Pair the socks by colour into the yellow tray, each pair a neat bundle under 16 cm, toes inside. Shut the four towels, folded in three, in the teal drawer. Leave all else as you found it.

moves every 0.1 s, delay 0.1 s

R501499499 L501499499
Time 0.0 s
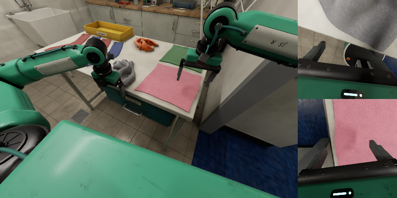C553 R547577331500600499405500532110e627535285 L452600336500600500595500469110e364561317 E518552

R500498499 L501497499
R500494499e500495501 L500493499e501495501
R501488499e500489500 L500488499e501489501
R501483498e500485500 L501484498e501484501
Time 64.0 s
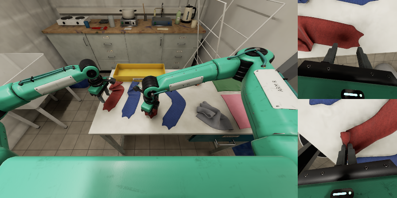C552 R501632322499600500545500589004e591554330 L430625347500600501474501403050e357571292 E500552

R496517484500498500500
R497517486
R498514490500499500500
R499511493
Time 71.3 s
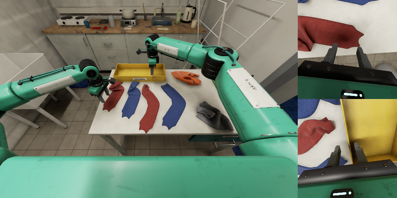C552 R501620404500600500499500600036e560555334 L430625347500600501474501403050e357570292 E500552

R467508498
R478515498
R490522499
R498525499
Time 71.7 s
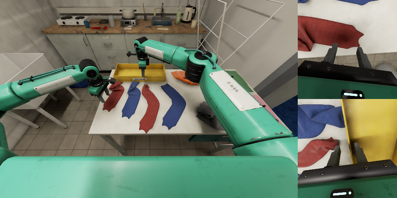C552 R489626404500600500499500600036e548560333 L431625347500600501474501403050e357570292 E500552

R500525498
R501520498
R501514499
R501506499
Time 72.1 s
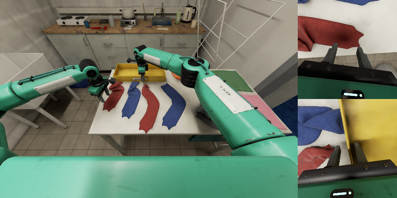C552 R488636404500600500499500600036e546565332 L431625347500600501474501403050e357570292 E500552

hold
R502499498
hold
R502499498500500500464
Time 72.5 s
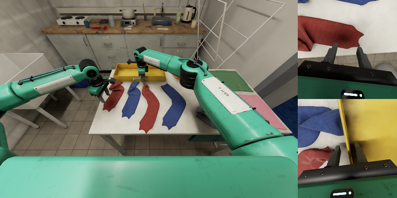C552 R488637404500600500499500600036e546566332 L431625347500600501474501403050e357570292 E500552

R501499499
hold
R501498499
hold
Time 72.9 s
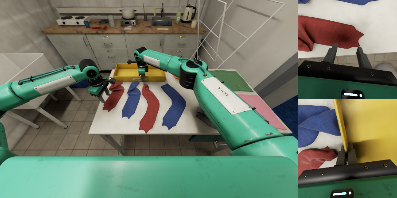C552 R488637405500600500500500600005e545566332 L431625347500600501474501403050e357570292 E500552

R501498498
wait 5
R501497498
hold
hold
hold
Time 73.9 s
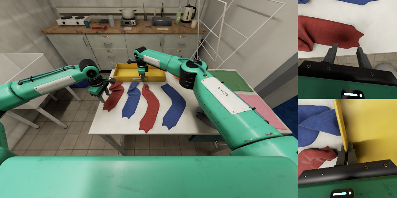C552 R488637404500600499500501600005e545566332 L431625347500600501474501403050e357570292 E500552

R501499498
R501501498
R502502499
R502503499
R501505498
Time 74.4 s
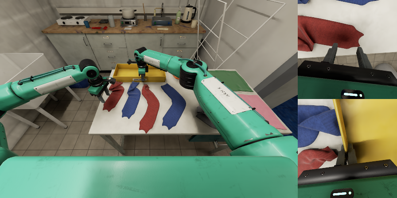C552 R488637405499600500499500600005e545566332 L431625347500600501474501403050e357570292 E500552

hold
hold
hold
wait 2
L501504501
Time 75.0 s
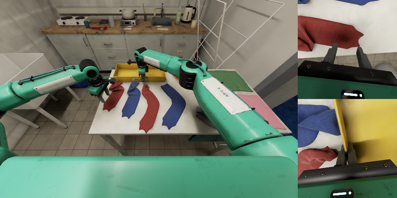C552 R488638405499600500500500600005e545566332 L431625348500600501474501403050e357570293 E500552

L502510502
L503516503
L504519504
R501504498 L503519503
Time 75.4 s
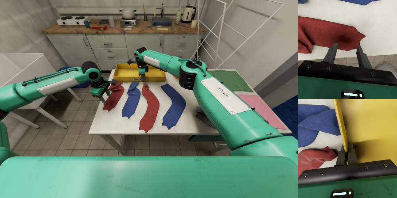C552 R488638405499600500500500600005e545566332 L431630349500600501474501403050e358573294 E500552

L502518501
L501516501
L501513500
L501509499
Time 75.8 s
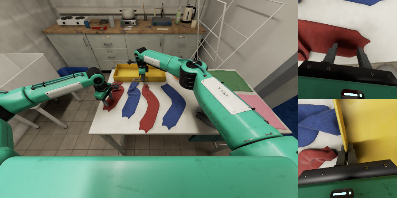C552 R488638405499600500500500600005e545566332 L432638350500600501474501403050e359576294 E500552

L501507499
hold
hold
hold
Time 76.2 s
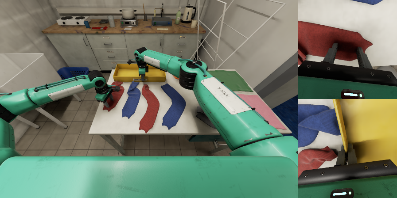C552 R488638405499600500500500600005e545566332 L432641350500600501474501403050e359577294 E500552

L501500500
L501501500
L501502499
L500502499
L500503499
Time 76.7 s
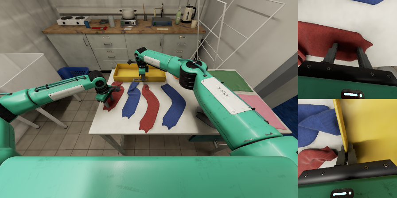C552 R488638405499600500500500600005e545566332 L432642350500600501474501403050e359578294 E500552

hold
L501502499
hold
R500505498
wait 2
L501502499500500500497
R501504498
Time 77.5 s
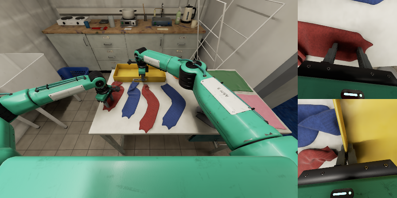C552 R488638405499600500500500600005e545566332 L432642350500600501474501403050e359578294 E500552

L500502499500500500497
hold
L501502499500500500497
hold
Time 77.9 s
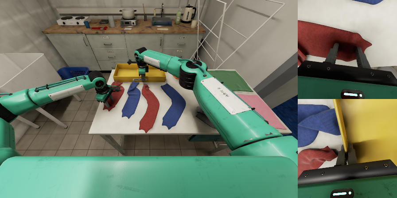C552 R488638405499600500500500600005e545566332 L432642350500600501474501403042e359578294 E500552

L501502500500500500497
hold
L500502499500500500497
hold
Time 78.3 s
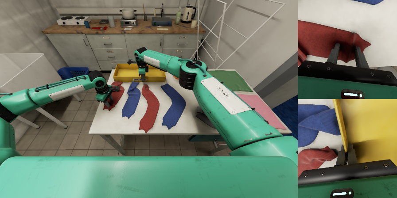C552 R488638405499600500500500600005e545566332 L432642350500600501474501403036e359578294 E500552

R500505498 L501502499500500500497
hold
L501502499500500500497
hold
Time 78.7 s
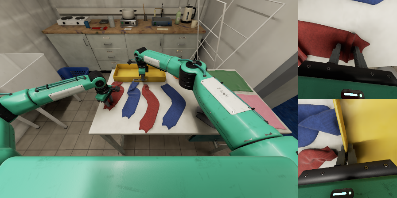C552 R488638405499600500500500600005e545566332 L432642350500600501474501403031e359578294 E500552

L500503499500500501497
hold
L501502499500500500497
hold
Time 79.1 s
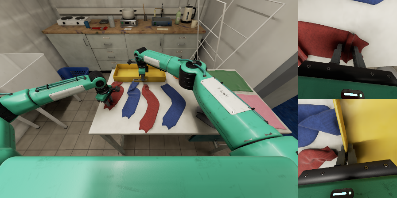C552 R488638405499600500500500600005e545567332 L432642350499600501474501403025e359578294 E500552

L500502499500500500497
R501504498
L501502499500500500497
hold
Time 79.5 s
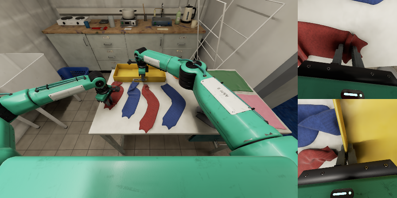C552 R488638405499600500500500600005e545566332 L432642350500600501474501403020e359578294 E500552

L500503499500500500497
hold
L501502499500500500497
hold
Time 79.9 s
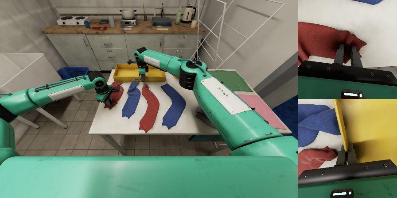C552 R488638405499600500500500600005e545566332 L432642350500600501474501403015e359578294 E500552

L500502500500500500497
R500505498
L501502499500500501497
hold
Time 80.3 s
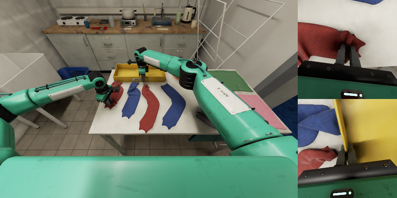C552 R488638405499600500500500600005e545566332 L432642350500600501474501403009e359578294 E500552

L501502499500500500497
hold
L500503499
hold
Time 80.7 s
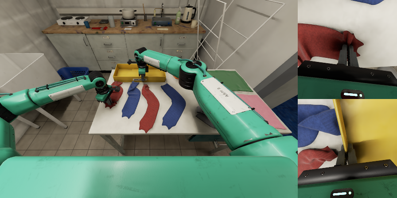C552 R488638405499600500500500600005e545566332 L432642350500600501474501403004e359578294 E500552

L500502499
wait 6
L500503499
hold
hold
hold
hold
L500502499
hold
hold
R501504498
hold
hold
L500503499
hold
hold
L501498496
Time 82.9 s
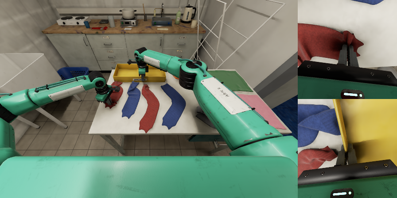C552 R488638405499600500500500600005e545566332 L432642350500600502474501403004e359578294 E500552

R500505498 L501493493
L501487488
L503484483500499500500
R501504498 L504487479499497500500
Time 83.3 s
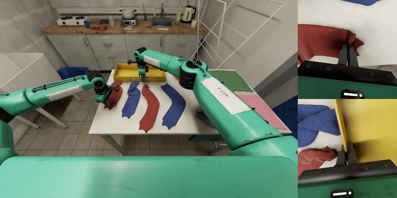C552 R488638405499600500500500600005e545566332 L432638346500600501475501403004e357576292 E500552

L504491477499496500500
L504493476499496500500
L505493474499496500500
L506493474499496500500
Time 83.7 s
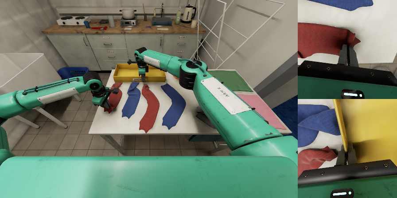C552 R488638405499600500500500600005e545566332 L434634336500600500480500402004e355575288 E500552

L505494476499496500500
R500505498 L504495480500497500500
L503496485500498500500
L502498492
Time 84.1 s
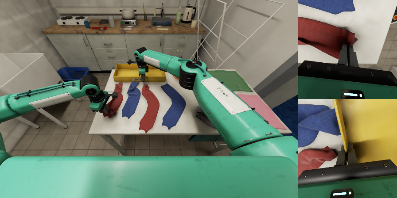C552 R488638405499600500500500600005e545566332 L435632326500600500485500401004e353575286 E500552

hold
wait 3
R501504498
L501500500
hold
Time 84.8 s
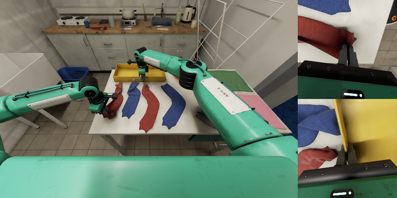C552 R488638405499600500500500600005e545566332 L436632325500600500486500401004e353575286 E500552

L501499500
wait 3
L501499498
L501499496
L501499495
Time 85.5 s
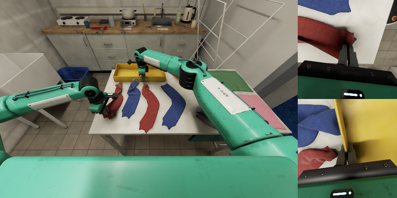C552 R488638405499600500500500600005e545566332 L436631324500600500486500401004e353575285 E500552

L501498495
L501498494
L501498494
L501498494
